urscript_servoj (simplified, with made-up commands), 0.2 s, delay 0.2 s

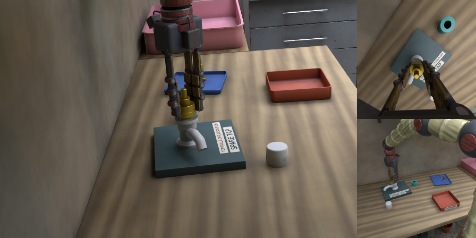R joints -35 58 15 47 0 59 -113, 691 463 113, 0 1 -100, -53 -85 -1, 38. Torso joints 312. Camera 341 1534 559, 30 -87 -39, -95 -29 -9
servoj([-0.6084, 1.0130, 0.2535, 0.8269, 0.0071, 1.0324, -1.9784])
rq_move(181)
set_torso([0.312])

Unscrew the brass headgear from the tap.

servoj([-0.6107, 0.9974, 0.2610, 0.8404, 0.0010, 1.0229, -2.8697])
rq_move(160)
